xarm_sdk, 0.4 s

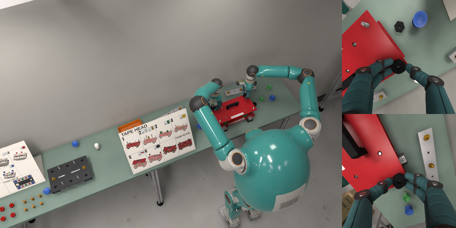R 494 -152 977, 0 1 -100, 92 -39 0, 25, tips 0 -22 146, 12 20 147, -12 21 147. L 493 93 977, 1 1 -100, 62 78 1, 25, tips 0 22 146, 12 -20 147, -12 -21 148. Base. Camera -490 720 2639, 52 -18 -83, -38 -93 -4
right.set_servo_cartesian([493.8, -151.7, 977.3, -179.9, -0.4, 66.8])
right.set_gripper_position(168)
right.move_thumb(0.0, -21.8, 146.4)
right.move_index(11.5, 19.9, 146.8)
right.move_middle(-11.5, 20.6, 147.5)
left.set_servo_cartesian([493.1, 92.7, 977.0, 179.2, 0.1, 141.5])
left.set_gripper_position(168)
left.move_thumb(0.0, 21.8, 146.4)
left.move_index(11.5, -19.9, 147.5)
left.move_middle(-11.5, -20.6, 147.8)
base.move(0.0, 0.0, 0.0)

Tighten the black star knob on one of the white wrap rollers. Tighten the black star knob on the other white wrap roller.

right.set_servo_cartesian([494.6, -151.3, 976.7, -179.8, -0.4, 41.6])
right.set_gripper_position(44)
right.move_thumb(0.0, 12.2, 127.1)
right.move_index(11.5, -5.0, 134.8)
right.move_middle(-11.5, -6.2, 133.4)
left.set_servo_cartesian([493.3, 92.2, 976.2, 179.1, -0.1, 116.8])
left.set_gripper_position(42)
left.move_thumb(0.0, -15.5, 123.7)
left.move_index(11.5, 8.2, 133.0)
left.move_middle(-11.5, 9.9, 132.1)
base.move(0.0, 0.2, 0.0)
